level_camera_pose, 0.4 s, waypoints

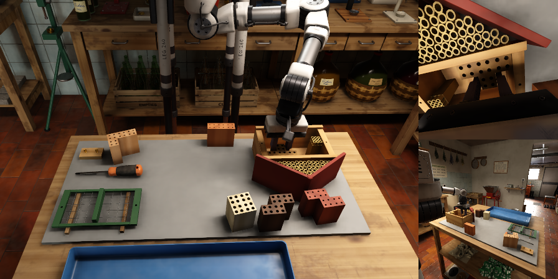R 231 669 690, 0 100 0, -100 0 -5, 31. Base. Camera 754, 2 67 74, 100 -2 0
R558667423500600500400500495031 B500500500

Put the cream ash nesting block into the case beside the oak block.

R558665423500600500400500495038
